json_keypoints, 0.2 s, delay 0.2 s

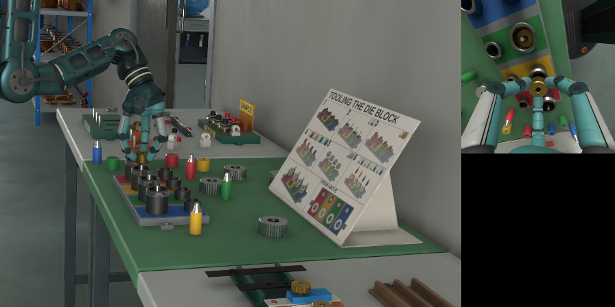R 326 36 901, 0 0 -100, -67 75 0, 27, tips 0 -21 152, 18 11 153, -19 11 152. Base. Camera -14 -1561 1296, 32 92 -23, 95 -31 6
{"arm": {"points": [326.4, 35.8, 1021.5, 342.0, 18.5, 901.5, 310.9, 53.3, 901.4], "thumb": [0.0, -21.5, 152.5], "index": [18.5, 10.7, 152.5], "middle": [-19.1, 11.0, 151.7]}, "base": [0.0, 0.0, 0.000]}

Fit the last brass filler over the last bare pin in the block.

{"arm": {"points": [326.6, 36.9, 1011.6, 337.2, 25.2, 891.6, 316.1, 48.8, 891.6], "thumb": [1.0, -7.5, 145.5], "index": [2.5, -1.3, 143.6], "middle": [-4.4, 2.2, 144.0]}}
